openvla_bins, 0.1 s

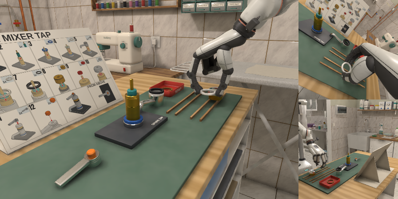R 194 -33 709, 2 94 35, -84 -17 51, 45, tips 22 33 177, 34 99 178, 9 100 178, -14 58 81, -31 58 73. Camera 296, -2 -94 -35

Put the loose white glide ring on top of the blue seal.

120 121 121 128 128 128 56 128 128 128 128 128 128 128 128 128 128 128 128 128 128 128
